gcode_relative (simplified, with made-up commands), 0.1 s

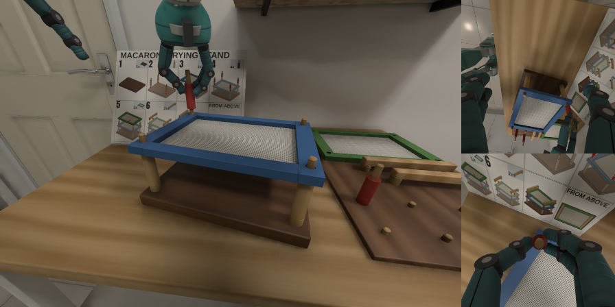R 583 149 188, 40 19 -90, 44 -90 0, 12, tips 0 -15 145, 12 15 146, -12 15 146. L 455 323 254, 2 -24 -97, 100 10 0, 126, tips 0 75 145, 12 -74 147, -12 -74 147. Base. Head 7 29. Camera 198 11 240, 87 10 -48, 12 -99 0

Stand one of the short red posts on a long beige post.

T1 G91 G1 X0.0 Y0.0 Z-4.5 A0.0 B0.0 C0.0 S0.0
